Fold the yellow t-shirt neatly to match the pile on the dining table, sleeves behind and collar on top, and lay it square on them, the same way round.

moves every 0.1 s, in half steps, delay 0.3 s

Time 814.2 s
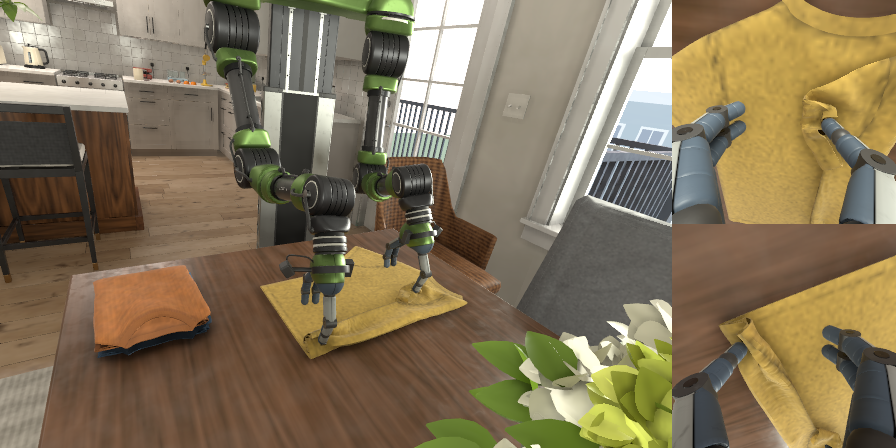C523 R502605384492599511468487594083t500449646i512550647m488550647e454560466 L554606435493599512553514416085t500551646i512450647m488450647e534574525

R484504523 L476502535
R485506524 L476504535
R485504524 L479504535
R485504524 L479504535
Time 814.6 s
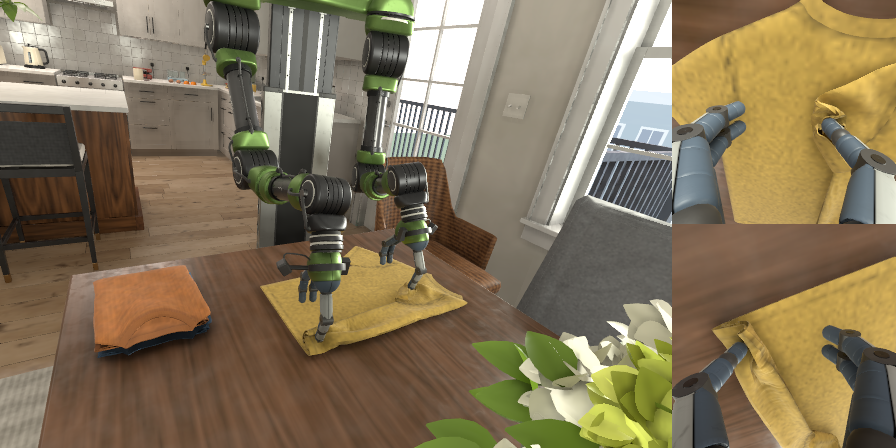C523 R501606387492599511468487594083t500449646i512550647m488550647e452562469 L551606439493599511553513416085t500552646i512450647m488450647e533575530

R485502524 L480502533
R484502523 L478502533
R484502523 L479502532
R484502523 L479502532
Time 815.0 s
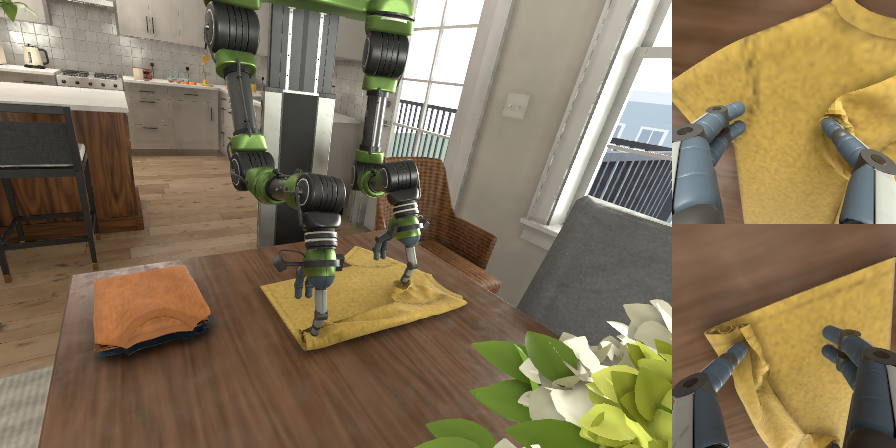C523 R498606391492599511468487594083t500449646i512550647m488550647e450564473 L548606445493599511553513416085t500552646i512450647m488450647e532575536

R487502523t500499500 L481502529
R487502523 L481502529
R488498521 L484498526
R486496520 L484494526
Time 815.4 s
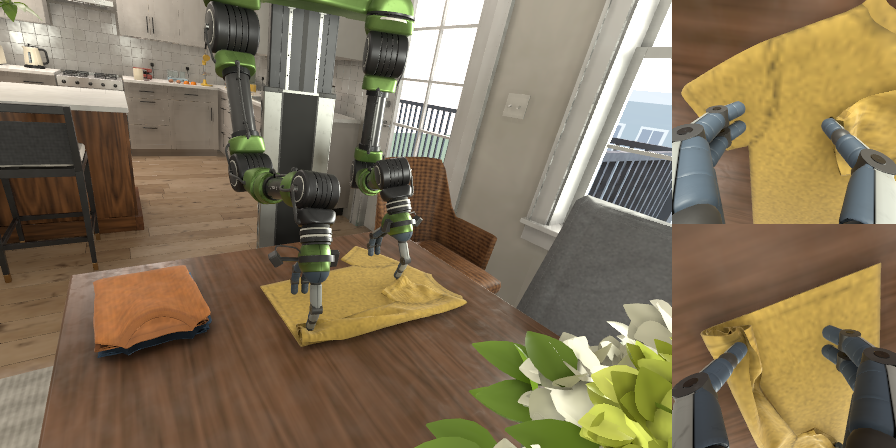C523 R496606394492599511468487594083t500449646i512550647m488550647e447566476 L545606450493599511553513416085t500552646i512450647m488450647e532575541

R488490518 L485488524
R488484518 L487482523
R489478517 L487480523
R489478517 L486478520
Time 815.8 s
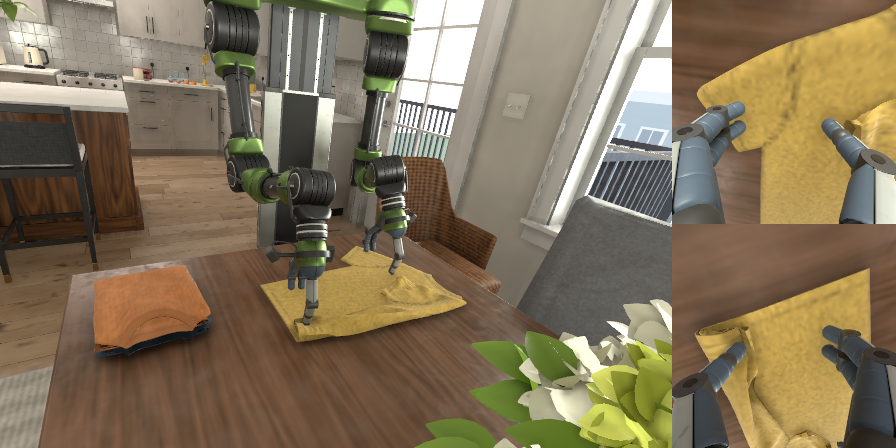C523 R494606398492599511468487594084t500448646i512550647m488550647e445568479 L542606454493599511553514416085t500552646i512450647m488450647e531575546

R493482512 L491484514
hold
L497498503
hold
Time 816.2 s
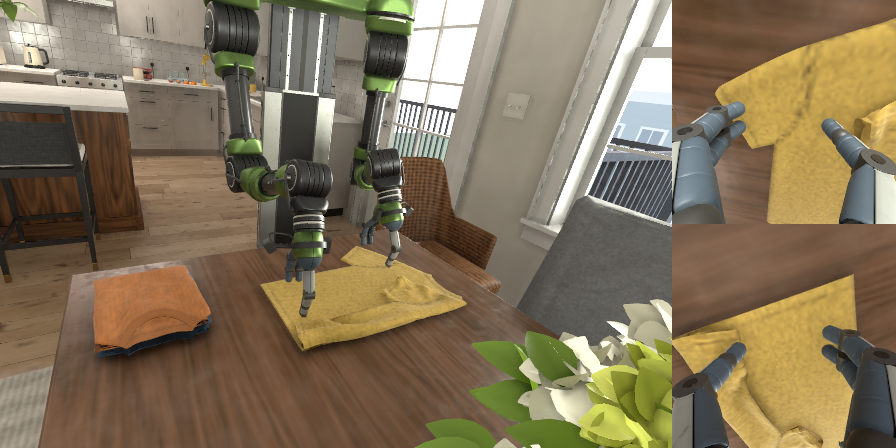C523 R492603401492599511468487594084t500448646i512550647m488550647e444569481 L539603458493599511553514416085t500552646i512450647m488450647e532575549

hold
R499502502t500507500i500493500m500492500 L499502502t500492500i500508500m500508500
R497502503t500510500i500489500m500488500 L497502503t500489500i500512500m500512500
R495502506498500499500t500510500i500489500m500488500 L498502506t500489500i500512500m500512500
R494502508t500511500i500489500m500488500 L496502507498500499500t500489500i500512500m500512500
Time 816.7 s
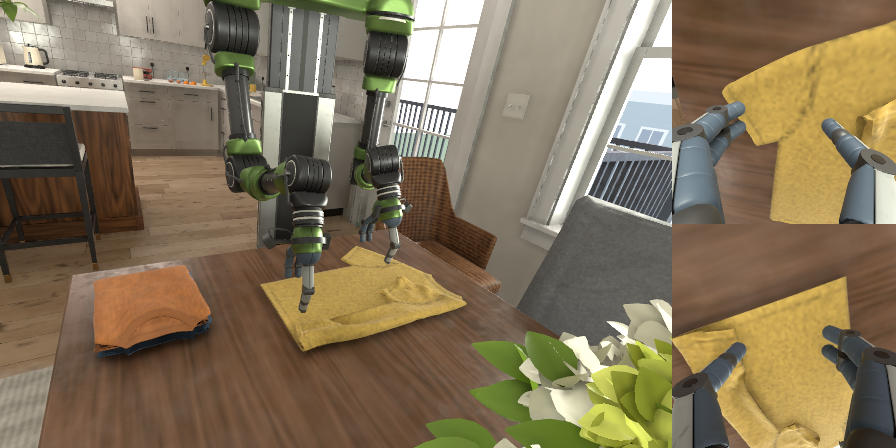C523 R491601402492599511468487594084t500448646i512550647m488550647e444569481 L539601459493599512553514416084t500551646i512450647m488450647e532575549

R490504512497502497500t500511500i500488500m500488500 L495504512t500488500i500512500m500512500
R486504514t500512500i500488500m500488500 L493504515497500497500t500496500i500503500m500503500
R482506519497502497500t500502499i500498499m500499499 L492506519497500497500t500485496i500511498m500511498
R481504520495500496500t500511497i500492498m500492498 L492506519494500498500t500497499i500502499m500502499
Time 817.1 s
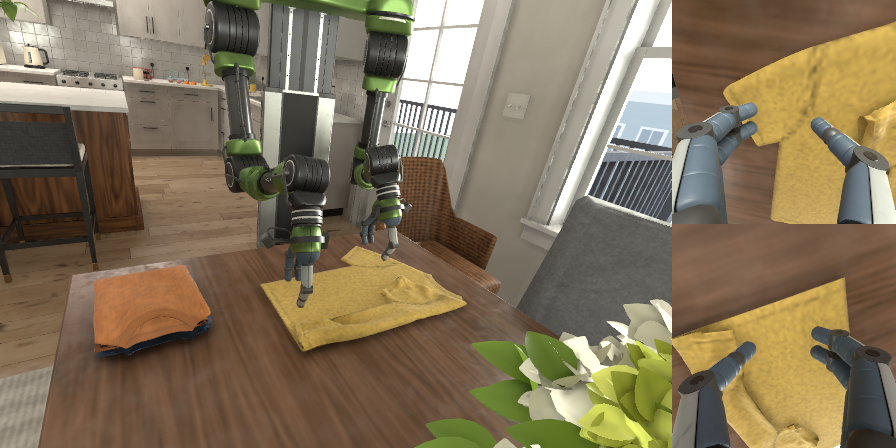C523 R491602402493599511468487594057t500462646i512536647m488535647e443569482 L538601460493599511553513416056t500537646i512465647m488464647e532574549

R480506525495500496500t500505500i500495500m500496500 L491506521494500498500t500486497i500511498m500511498
R478504523495502496500 L489506522494500498500t500503502i500499501m500500501
R478506523494502498500t500506499i500495499m500495499 L488506524495500496500m500499501
R478506523494502498500t500517494i500487496m500487496 L490508525495500496500
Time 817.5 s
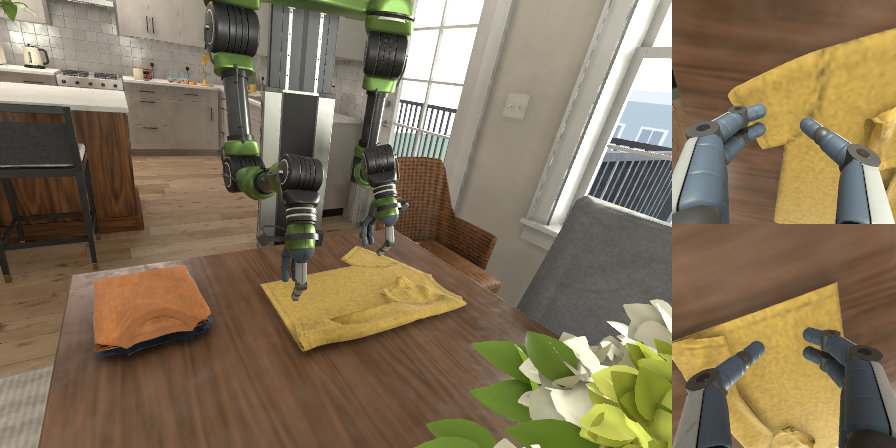C523 R488602405494599509469490594037t500472645i512527646m488526646e441571486 L537602462494599509553511416037t500527644i512473646m488472646e532574553

R477508525494502498500t500499500i500501500m500501500 L491508524495500496500
R477508525495502496500t500494502 L491508524494500498500t500501500
R478508523495502496500 L489508522495500496500
R478508523495502496500m500503501 L489508522495500496500
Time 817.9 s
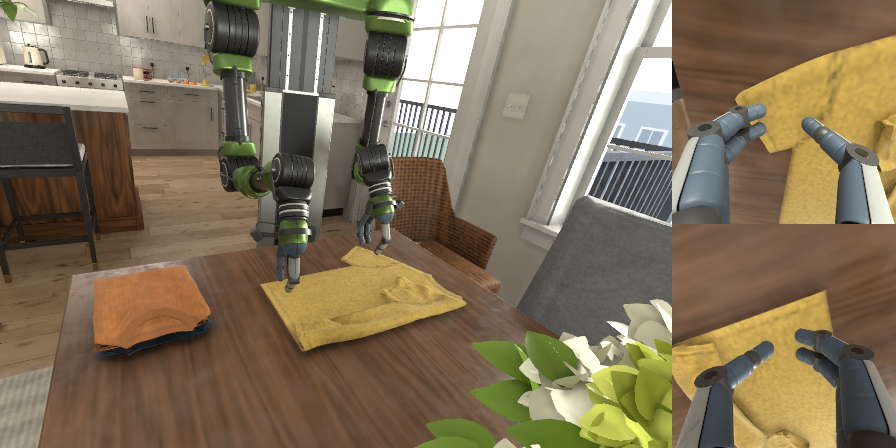C523 R484603409496600506470494595017t500484642i512518644m488518644e437573491 L536603466496600506553507416039t500529646i512472647m488473646e533573559

R482510522 L491508521495500496500
R483510520497500497500 L493510518
R487510515497500497500 L493510515496500499500
R488510511 L495510512
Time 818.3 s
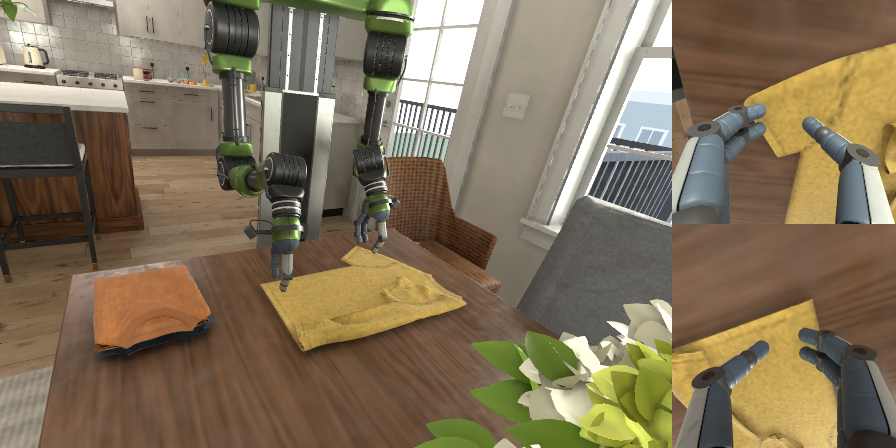C523 R481604413498600503471497596032t500475645i512524646m488524646e433574497 L534604470498600503553504416040t500529646i512472647m488473646e535571565

R492512509 L495512509
R495514506 L498514506498500499500
R496518505 L497518503
R499520502 L499520502
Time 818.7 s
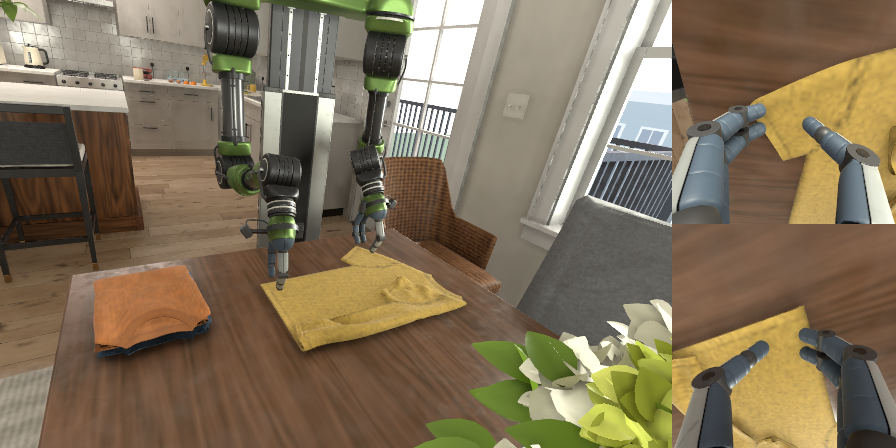C523 R479605415500600501471499596033t500475645i512524646m488525646e430575502 L533605472499600501553501415040t500529646i512472647m488473646e536570569

R499520502 L499522502
R499518502 L499520502
R499516502 L499516502
R499512502 L499512502
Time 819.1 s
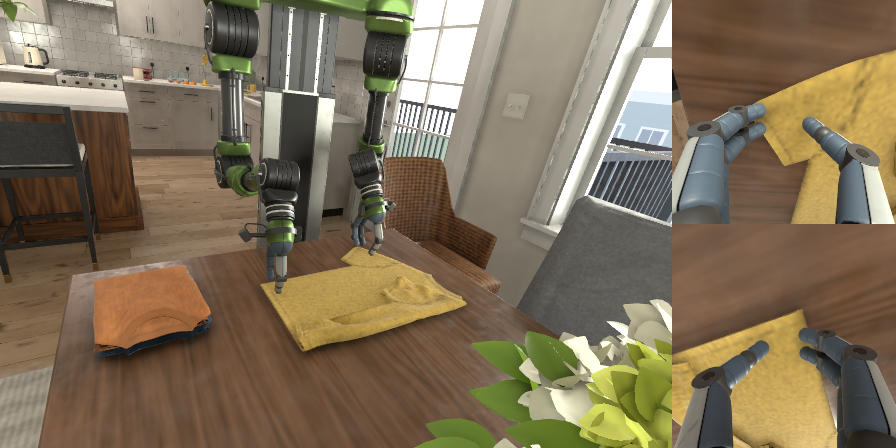C523 R478608416500600501471498596033t500475645i512524646m488525646e429575503 L533608472499600501553501415040t500529646i512472647m488473646e537569571

hold
hold
hold
R499506502 Lm500499500
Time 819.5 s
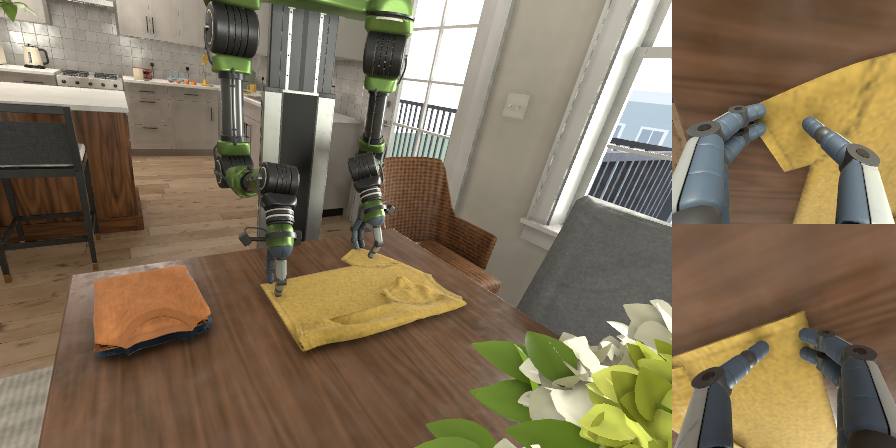C523 R478610415500600501471499596033t500475645i512524646m488525646e429575503 L533610472499600500553501415040t500529646i512472647m488473646e537569571

R499508502 L500508500t500499500
R500508500t500505499i500496499m500496499 Lt500493498i500505499m500504499
R501508498500500500500t500512497i500491498m500491498 L503506497t500486496i500510498m500510498
R501508496t500520492i500484495m500484495 L503506497t500478492i500517495m500518495
R501506496t500526488i500479493m500479493 L505504494t500473487i500523492m500523492
R501502496t500518492 L504504495t500480491i500518494m500518494
R501500496t500508498i500492498m500491498 L504502495t500492498i500509498m500509498
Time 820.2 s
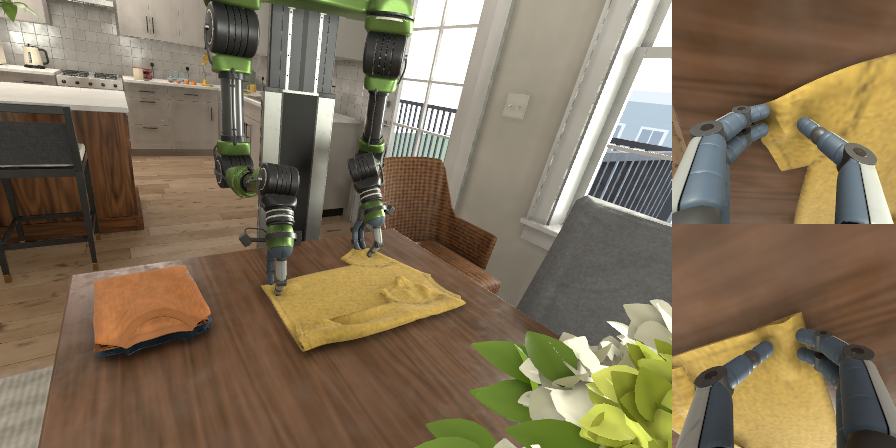C523 R478611415500600501471499596019t500482643i512519645m488519645e429575503 L533610472499600500553501415025t500520643i512478645m488478645e537569571

R501500496t500503501i500495500m500495500 L504502495t500499503i500503501m500503501
R502502494t500502501i500496500m500496500 L502502494t500501503i500502501m500502501
R502502494t500501501 L502502494t500502503i500501501m500501501
R502502494i500497499m500497499 L502502494t500502503m500501501
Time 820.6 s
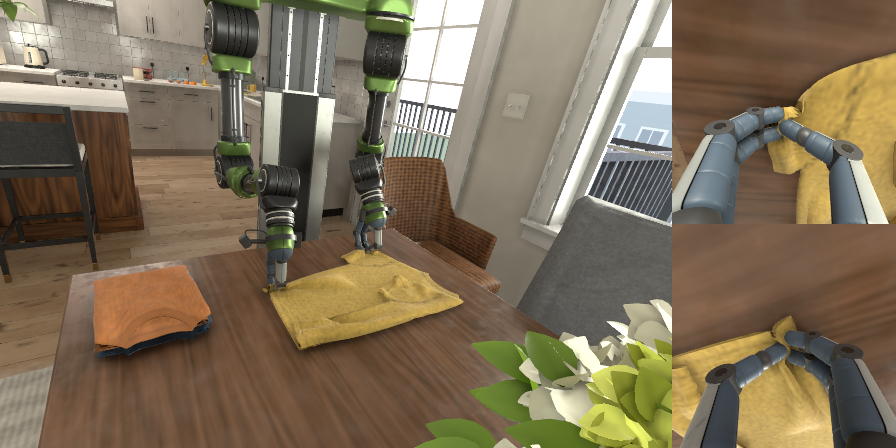C523 R479611414500600501471499596000t500495639i512509643m488509643e429575503 L534611471499600501553501415000t500504637i512491642m488492642e536570570

R501502496t500501501i500497500m500497500 L504502495t500502502
R501502496t500503500i500496499m500496499 L505502494t500499501i500502500m500502500
R501504496t500507497i500493497m500493497 L505502494t500496499i500504499m500504499
R501504496t500510495i500490496m500490496 L505502494t500494497i500506498m500506498
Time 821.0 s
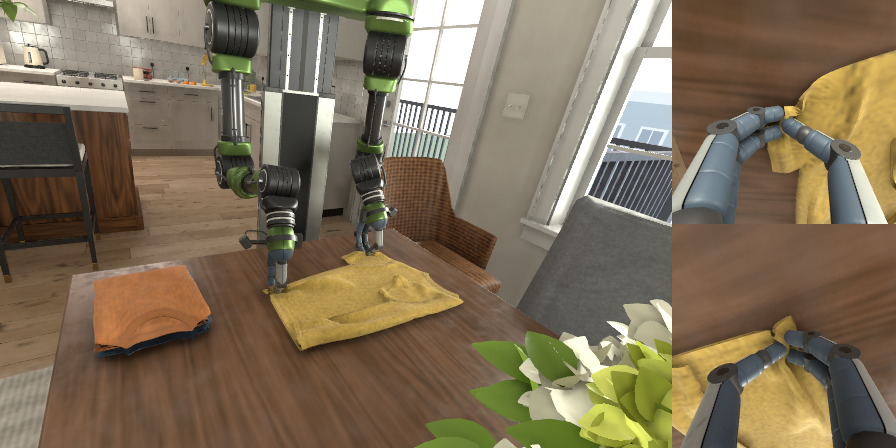C523 R479611413500600501471499596000t500494641i512509644m488509644e430575502 L535611470499600501553501415000t500506641i512491644m488492644e535570569

R501504496t500511495i500489496m500489496 L504502495t500489494i500511496m500511496
R501504496t500511494i500489495m500488495 L502504494t500489495m500510496
Lt500490496i500509497
R500504497t500511495i500490496m500489496 Lt500491496m500508497
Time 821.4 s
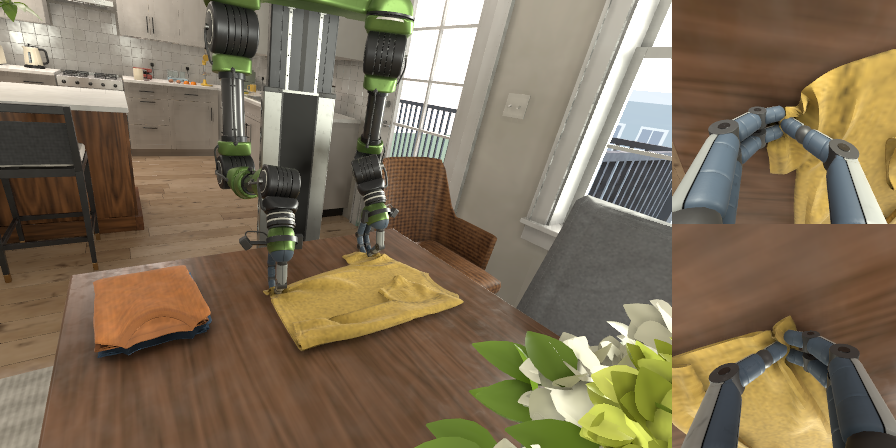C523 R479611412500600501471499596000t500495641i512508644m488509644e430575501 L535611469499600501553501415000t500505642i512492644m488493644e535570568

Rt500510495m500490496 Lt500492496i500508497m500507497
Rt500518490i500484492m500483492 Lt500484491i500514493m500514493
Rt500522486i500480490m500480490 Lt500478486i500519490m500519490
Li500520490
Rt500522486 Lm500519490
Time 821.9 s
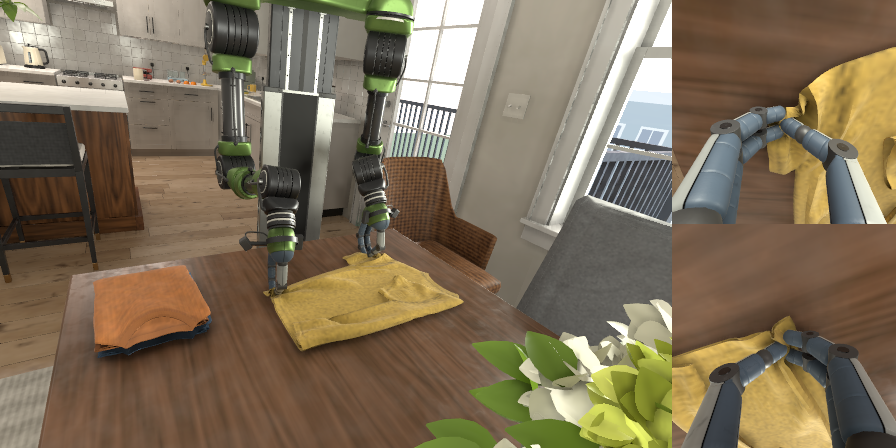C523 R479611412500600501471499596000t500495642i512507644m488508645e431574500 L536611468499600501553501415000t500504641i512493644m488494644e535571567

Ri500480490m500480490
L502502501m500519490
hold
hold
Lt500478486
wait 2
R499502502 L499500502
L499498502
R499500502 L500492500
R499498502 L500488500
R500496500 L500480497
R501494498502502501500 L500474497502500501500
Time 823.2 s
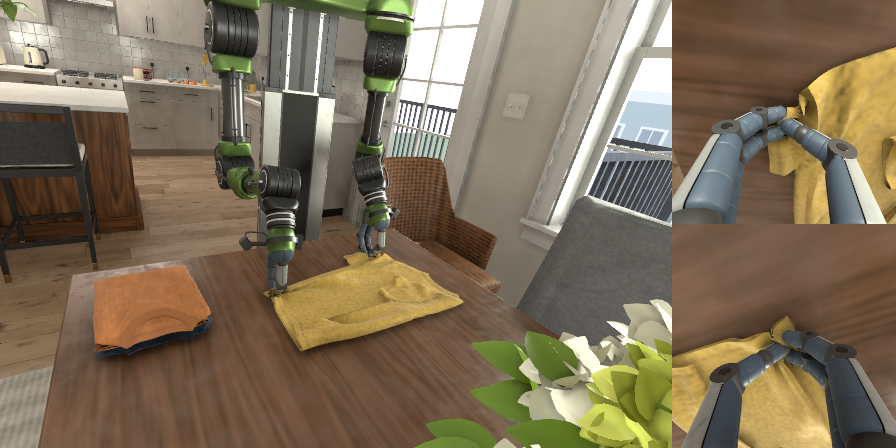C523 R479611412500600501471499596000t500495642i512507644m488507645e431574500 L536610468499600501553501415000t500504641i512494644m488494644e534571567

R503490497m500480489 L504466493503500503500
R503488497503500503500 L508460491
R504486495503500503500 L511456483504500501500
R504486493505500504500 L514454480506500502500
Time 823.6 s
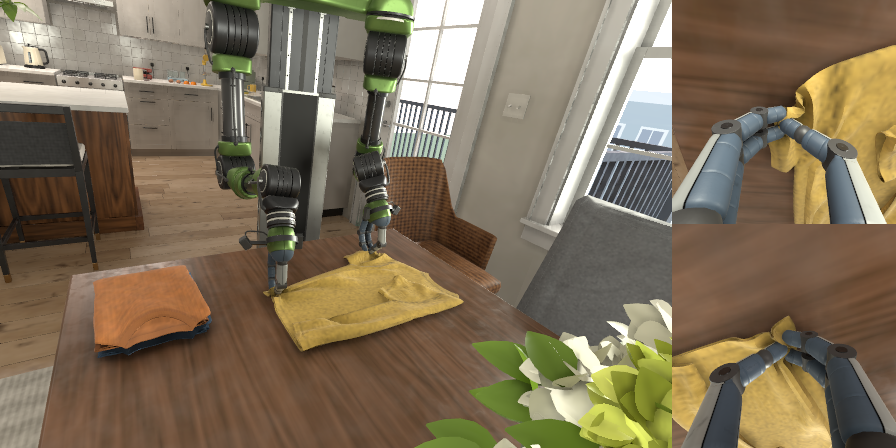C523 R479610412500600501471499596000t500495642i512507645m488507645e431574500 L536607468499600501553501415000t500504641i512494644m488494644e534571566

R505486491506500505500 L516454474507500504500
R506484489506500505500 L519456471507500504500
R506486489507500504500 L520458467507500504500
R507486488507500504500 L523462462507500504500
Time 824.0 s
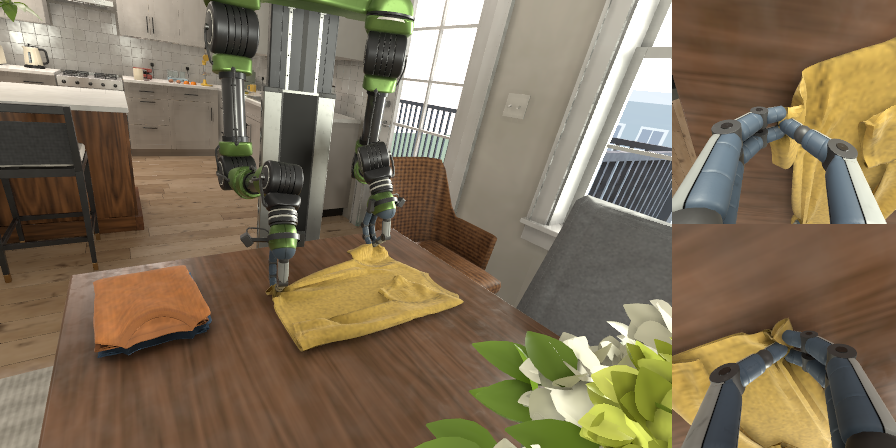C523 R480608411498600503471496596000t500495642i512507645m488507645e433574497 L538600465498600503553504415000t500504641i512494644m488494644e533573560

R509486486509500505500 L526464459508500506500
R510486485508500506500 L527468458508500506500
R511488483509500508500 L530472455511500506500
R510490482509500508500 L531476453511500506500
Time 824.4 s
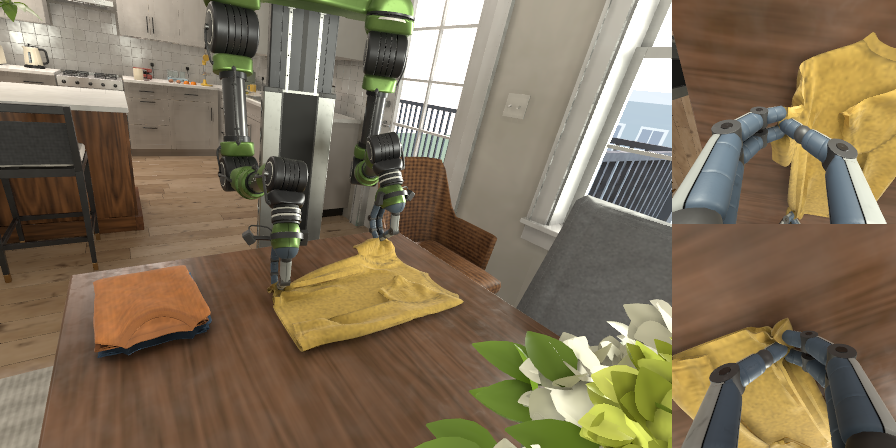C523 R481605409496600507471492595000t500495642i512507645m488507645e435573493 L540593460496600507553508416000t500504641i512494644m488494644e532575548

R510492482511500506500 L531480450511500506500
R510492482511500506500 L534484450511500506500
R510492482511500506500 L532490449511500506500
R510494482512500507500 L534494450511500506500
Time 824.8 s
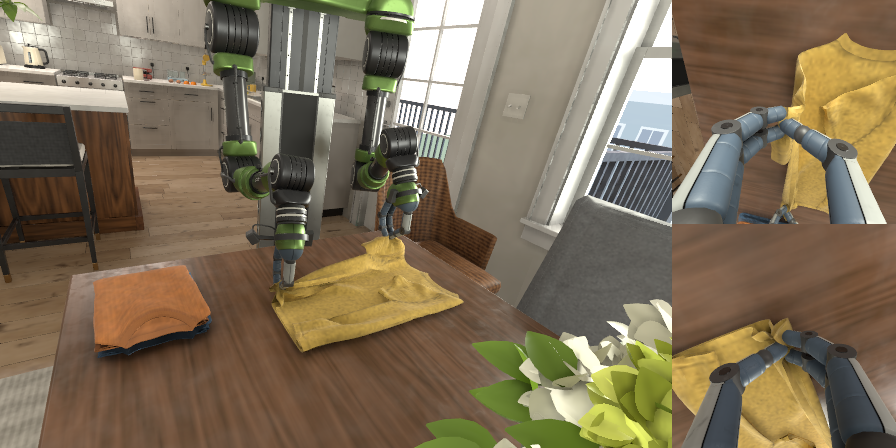C523 R483603406492599513472485595000t500495642i512507645m488507645e439571486 L546587452492599513553516416000t500504641i512494644m488494644e532575534

R511496480512500507500 L531500450512500507500
R512498482512500507500 L531504450512500507500
R511500483512500507500 L529510452512500507500
R510500485514500509500 L530516455512500507500
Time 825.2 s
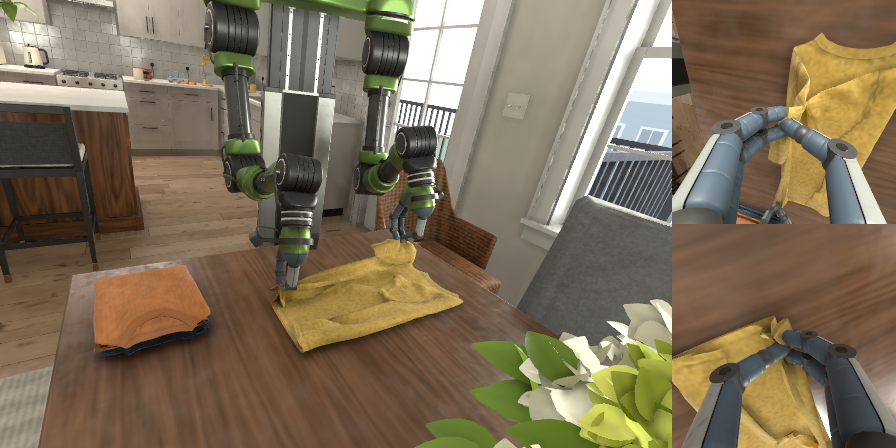C523 R484601403488597519472478594000t500495642i512507645m488507645e443569480 L551585443488597520552523418000t500504641i512494644m488495644e535573520

R508502484514500509500 L527520458512500507500
R507504485514500509500 L526524459514500509500
R507506485512500510500 L523528462514500509500
R507508488512500510500 L522532464514500509500
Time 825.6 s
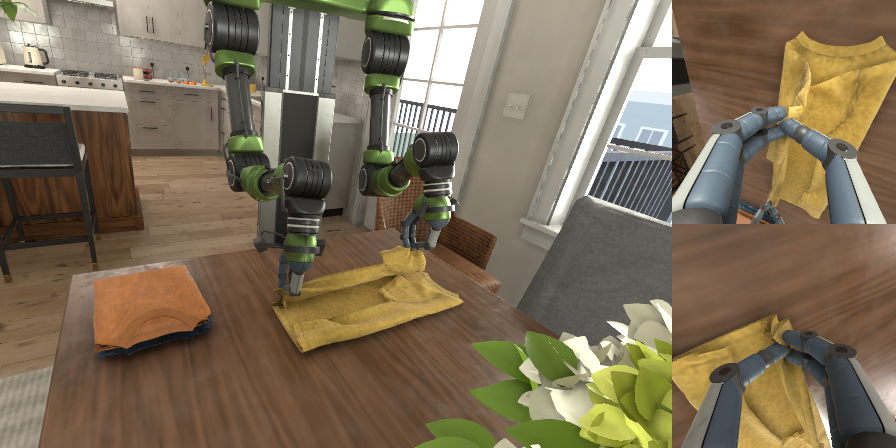C523 R486601400483595527474470592000t500495641i512507645m488507645e447565473 L556586435483595527551532420000t500504641i512494644m488495644e539570509

R507510488515500510500 L520538470514498509500
R505510491515500510500 L517540473515498510500
R505512491515500510500 L514542480515500510500
R502512494514500509500 L511540483514500509500m500519490
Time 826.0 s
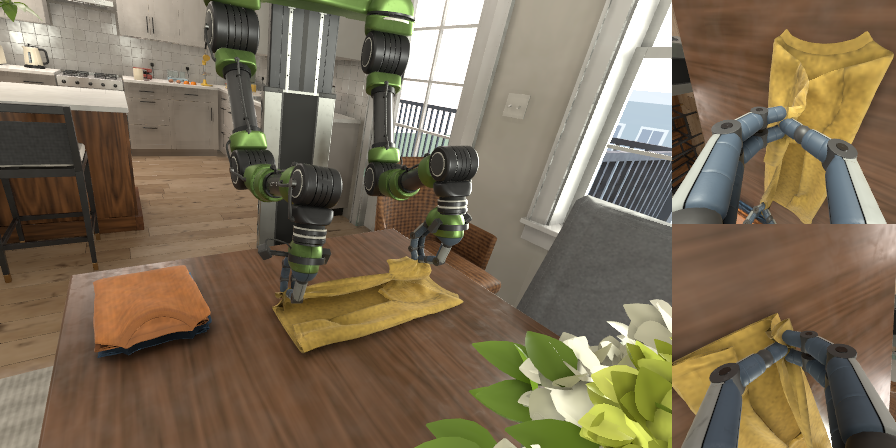C523 R488602397478591534476461589000t500495641i512507645m488507645e451561467 L561591428478591535549541423000t500504641i512494644m488495644e542566500

R503510497512500507500 L507538488511500509500
R501510498511500506500 L504534493509500508500
R501508498509500505500 L503530497508500506500
R500508500508500506500 L501524498507500504500
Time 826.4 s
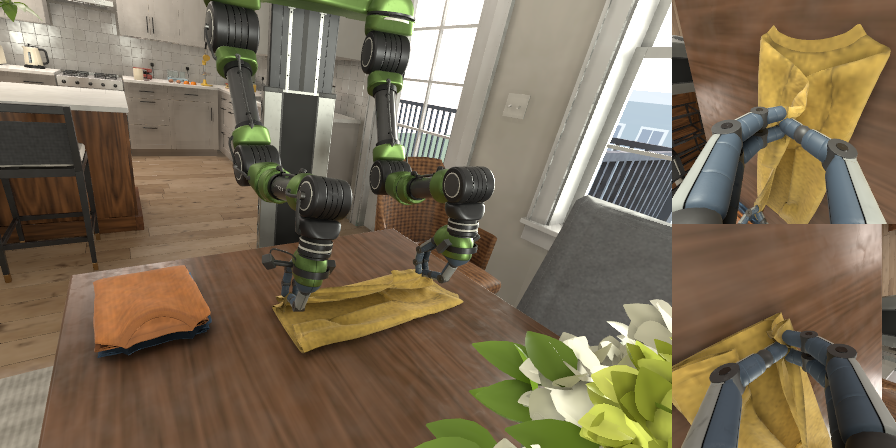C523 R489603396473586542478452585000t500495641i512507645m488507645e455556461 L563597424473586543546551427000t500504641i512494644m488495644e545563494

R500506500 L500518500
R499504502503500503500 L498512499502500501500
L499508502502500501500
L499504502
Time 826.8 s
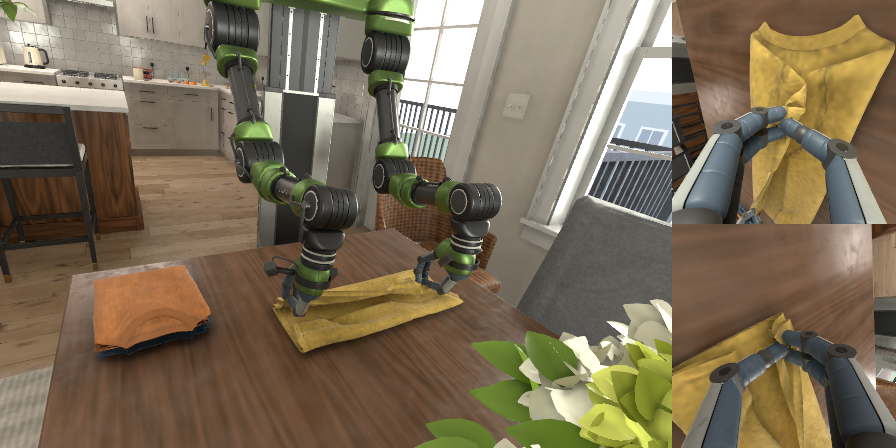C523 R489604395470583547480446582000t500495641i512507645m488507645e457553458 L564602423470583547544556430000t500504641i512494644m488495644e547561491

hold
hold
L499500502
L499498502
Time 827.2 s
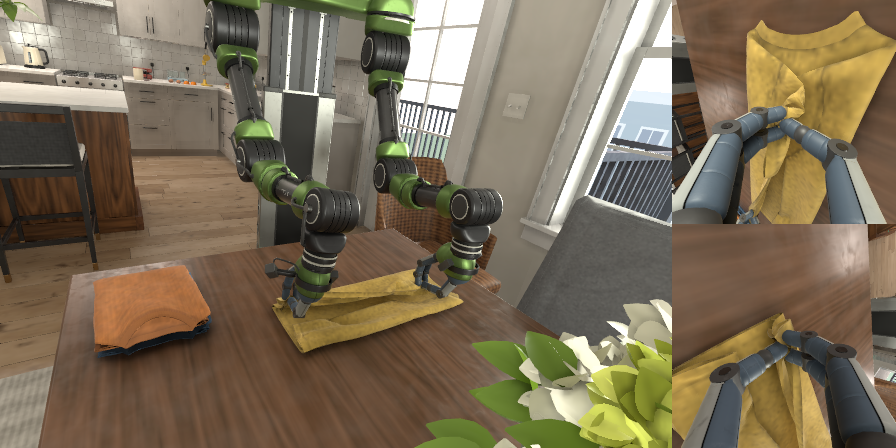C523 R489605396469582548480445581000t500495641i512507645m488507645e458552457 L564604423469581549544558431000t500504641i512494644m488495644e547560490

L497496503
R497500503 L495496506
R495502506 L492498509
R494502508 L491500514
R492504509 L489502517
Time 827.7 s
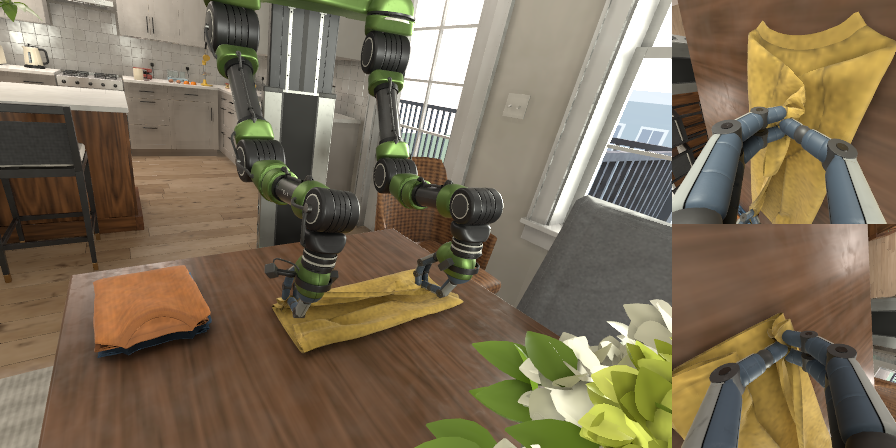C523 R489605395469582548480445581000t500495641i512507645m488507645e458552457 L564604423469581549544558431000t500504641i512494644m488495644e547560490

R494506511 L489502517
R494508511 L488506518
R495508509 L489508517
R495506506 L491508514
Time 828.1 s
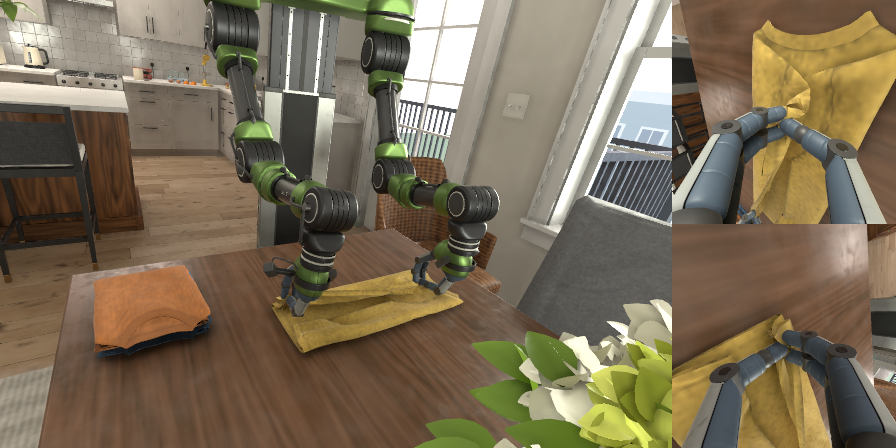C523 R488605397469582548480445581000t500495641i512507645m488507645e457553458 L563603425469582549544558431000t500504641i512494644m488495644e547561492

R496506505 L494508511
R496504505 L496508507
R497504503
hold
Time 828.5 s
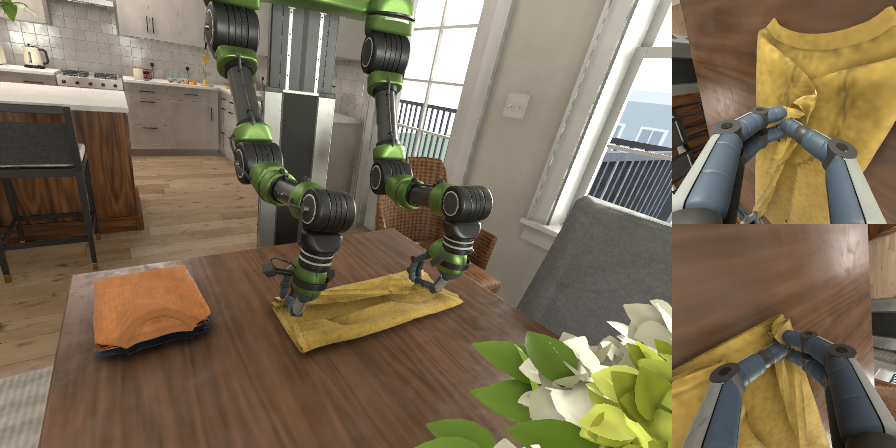C523 R487606398469582548480445581000t500495641i512507645m488507645e456554459 L561604428469581549544558431000t500504641i512494644m488495644e545563494

L499502502
hold
hold
hold
R497498503498500499500 L497492503498500499500
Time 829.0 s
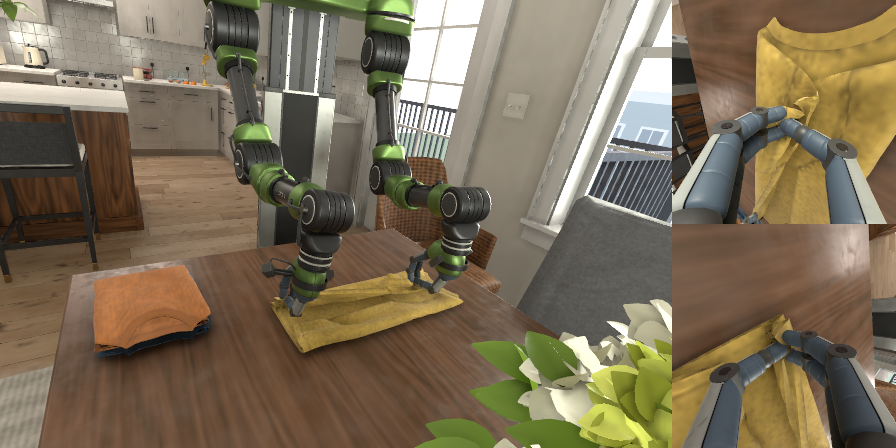C523 R487606398469582548480445581000t500495641i512507645m488507645e456555459 L561605428469581549544558431000t500504641i512494644m488495644e545563495

R497496503497500497500 L495484506495500496500
R496494505494500495500 L494476508493500496500
R495492506491502495500 L493474512491500495500
R494492508491502495500 L491470514491500495500
R494492511491500495500 L489468517492500494500
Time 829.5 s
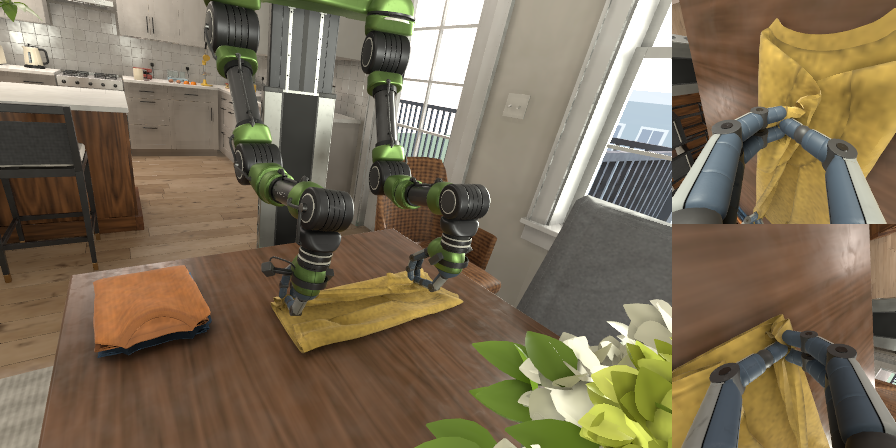C523 R487606398469582548480446581000t500495641i512507645m488507645e456555460 L560603429470582548544557431000t500504641i512494644m488495644e545564496

R494494511489500494500 L486466520491500492500
R494494511488500493500 L485466524489500494500
R493494512488500493500 L483468527488500493500
R491494514488500493500 L481470529488500493500
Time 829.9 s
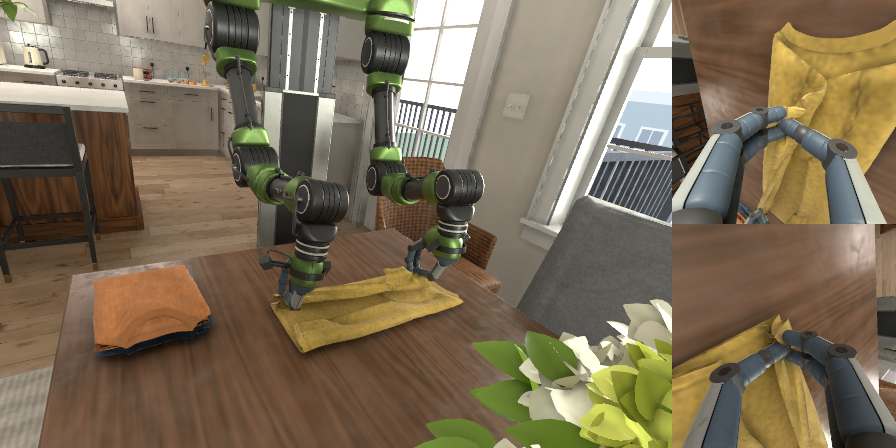C523 R486604399472586543479451584000t500495641i512507645m488507645e453558463 L559598431472586543546551428000t500504641i512494644m488495644e543566499

R490496515488500493500 L479476532488500493500
R489498517488500490500 L479482535486500491500
R489500517488500490500 L477486538486500491500
R488500518486500491500 L474490541486500491500
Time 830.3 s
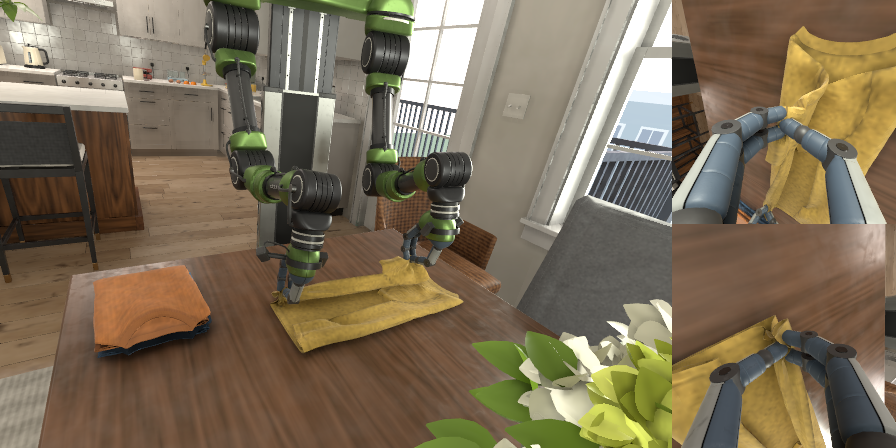C523 R485603401475589538477457587000t500495641i512507645m488507645e451562468 L557593434476589538548545425000t500504641i512494644m488495644e541568505

R488500518486500491500 L473492542488500493500
R488500518486500491500 L474496541488500493500
R489502517488500493500 L474500538488500493500
R489504517489500494500 L476506535491500492500
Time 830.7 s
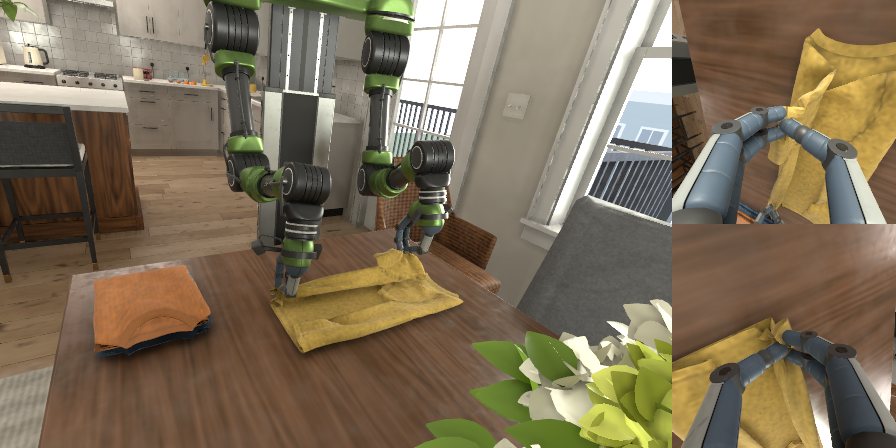C523 R484603403481594530475466591000t500495641i512507645m488507645e447566474 L553590441481594530550535421000t500504641i512494644m488495644e538571513

R489506517491500495500 L479512535492500494500
R490508515491500495500 L480518533492500494500
R491510514492500494500 L483520530491500495500
R493510512494500495500 L484520526493500496500i500520489
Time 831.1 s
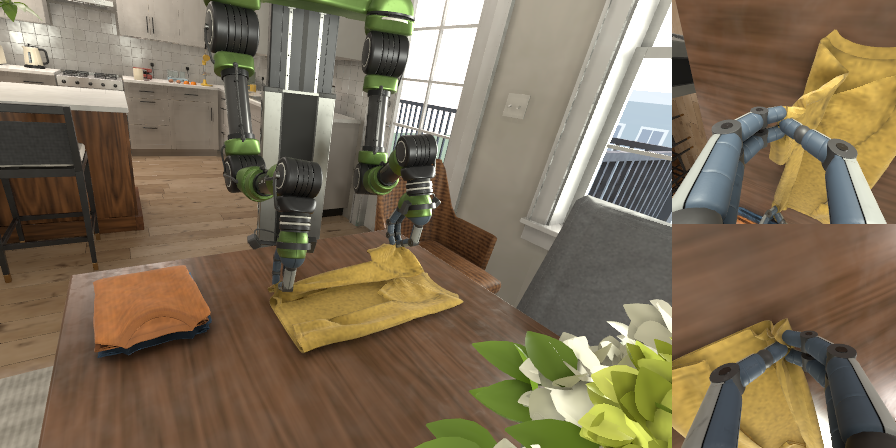C523 R482603406485596523473473593000t500495641i512507645m488507645e443569480 L549590447485596523552527419000t500504641i512494644m488495644e535574523

R492508509494500495500 L486518520493500496500
R494506508494500498500 L490514515
L495510509497500497500
hold
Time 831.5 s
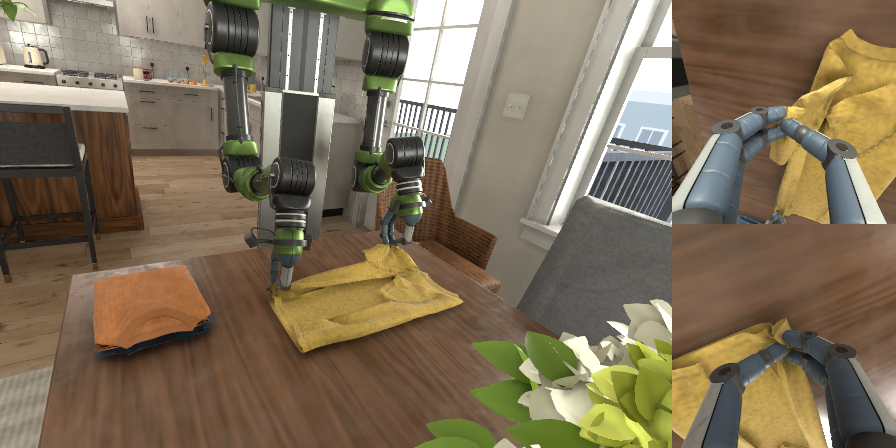C523 R481604408488597519473478594000t500495641i512507645m488507645e440571485 L546593451488597519552523418000t500504641i512494644m488495644e533575532

R499502502498500499500
hold
hold
hold
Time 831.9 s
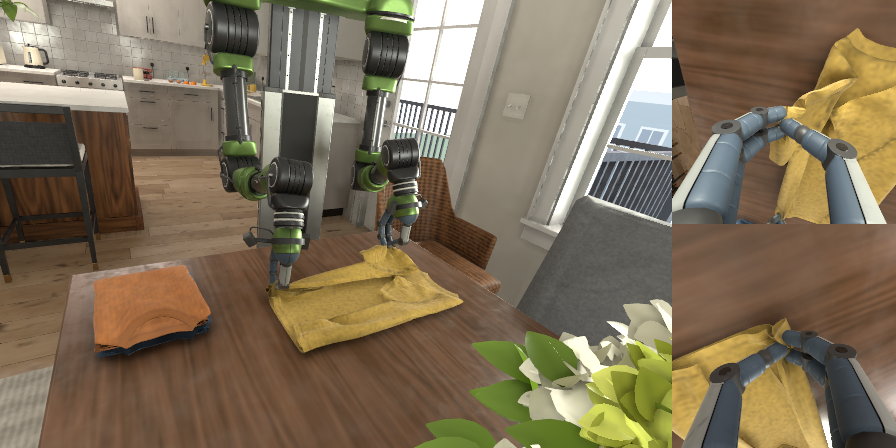C523 R480605409489598517472481594000t500495641i512507645m488507645e439572487 L545595453489598517553520417000t500504641i512494644m488495644e532575535

L495494506498500499500
R500500503498500499500 L491488511
R499500504 L491484514497500497500
L493482512
R499502502498500499500 L494482511
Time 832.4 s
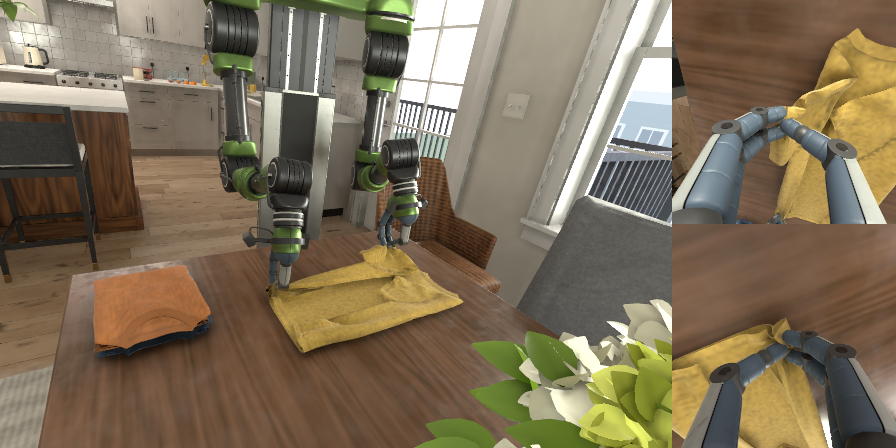C523 R480605409489598516472481594000t500495641i512507645m488507645e438572488 L545594453489598517553520417000t500504641i512494644m488495644e532575536

L495482506
L499482502
R500500500 L501482498
R501498498502500501500 L503482497502500501500
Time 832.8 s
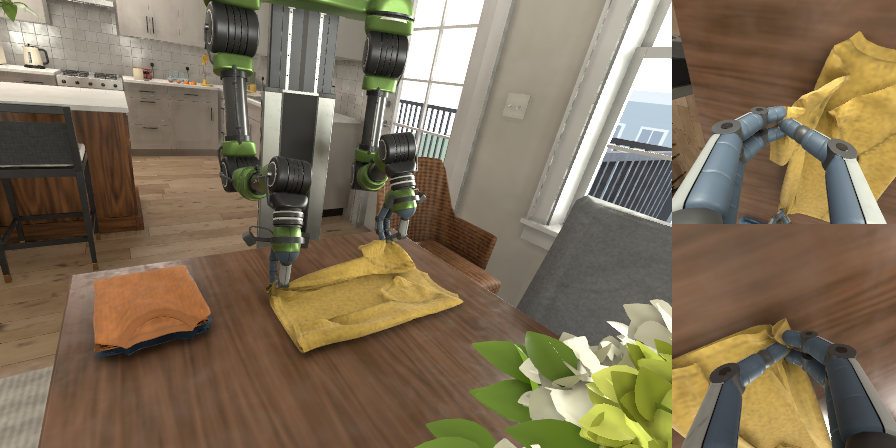C523 R480605409490598516472482594000t500495641i512507645m488507645e438572488 L544591455490598516553518417000t500504641i512494644m488495644e532575537

R503498497503500503500 L505484494503500503500
R504498495505500504500 L508488491505500504500
R504498493505500504500 L511492483505500504500
R505496491506500505500 L515496476506500505500
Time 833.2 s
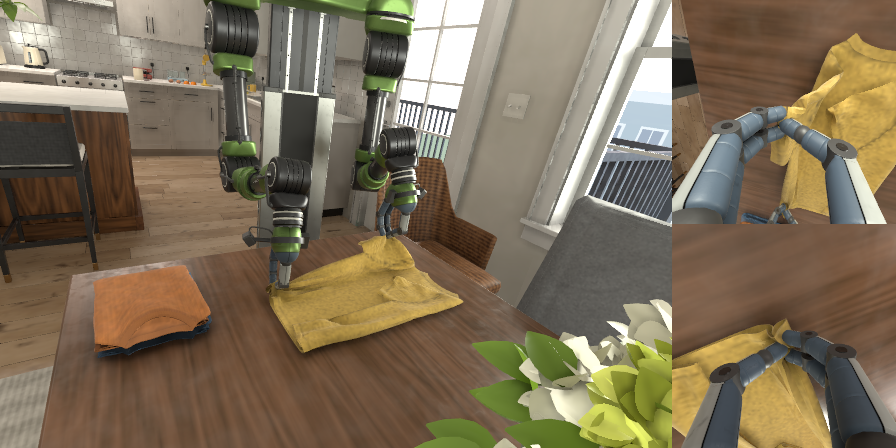C523 R480605409490598516472482594000t500495641i512507645m488507645e438572488 L544588455490598516553519417000t500504641i512494644m488495644e532575535

R506498489507500504500 L519498471507500504500
R507498488509500505500 L521498468509500505500
R507500488509500505500 L522500467509500505500
R507500488509500508500 L521504468511500506500
